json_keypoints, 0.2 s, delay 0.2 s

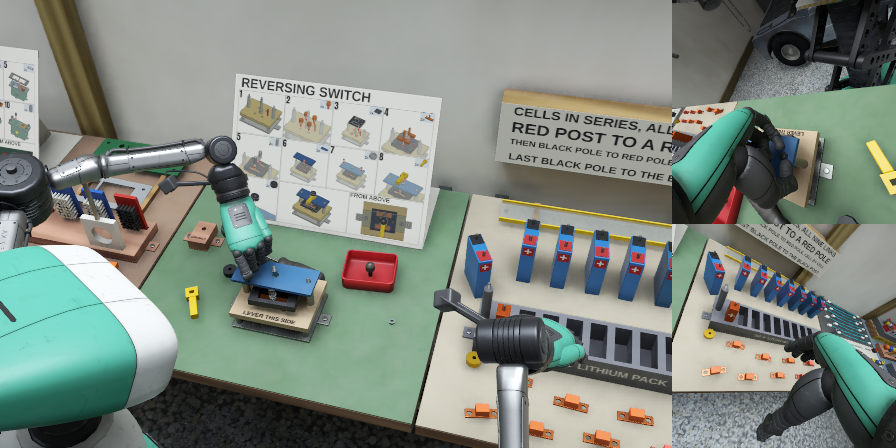R 535 -308 1069, 0 0 -100, 100 0 0, 96, tips 15 -12 123, 21 106 124, 4 106 125, -13 107 122, -28 104 102. L 475 232 947, -1 1 -100, 42 91 0, 6, tips 18 -32 107, 18 -61 108, 7 -44 67, -10 -41 59, -22 -41 53. Base. Camera -41 -550 1926, 50 52 -69, 68 -73 -5
{"right": {"points": [534.8, -308.5, 1188.8, 476.7, -308.4, 1068.8, 592.7, -308.4, 1068.7], "thumb": [14.9, -12.0, 123.1], "index": [21.1, 105.6, 124.2], "middle": [3.9, 106.3, 125.3], "ring": [-12.5, 106.7, 121.6], "little": [-28.2, 104.4, 102.2]}, "left": {"points": [475.9, 230.8, 1066.5, 480.5, 243.6, 946.6, 469.6, 219.9, 946.5], "thumb": [17.6, -31.6, 106.5], "index": [17.9, -61.5, 107.5], "middle": [6.7, -43.7, 67.1], "ring": [-9.9, -41.3, 59.3], "little": [-21.8, -40.5, 53.5]}, "base": [0.0, 0.0, 0.000]}

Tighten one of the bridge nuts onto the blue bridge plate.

{"right": {"points": [534.9, -308.5, 1188.7, 476.8, -308.5, 1068.8, 592.8, -308.5, 1068.7]}, "left": {"points": [476.6, 232.9, 1066.9, 469.7, 243.8, 947.0, 480.7, 220.9, 946.9], "thumb": [17.6, -31.8, 105.9], "index": [17.4, -61.7, 107.5], "middle": [5.7, -43.2, 73.4], "ring": [-9.9, -39.3, 63.3], "little": [-20.7, -39.8, 58.2]}, "base": [0.0, 0.1, 0.000]}
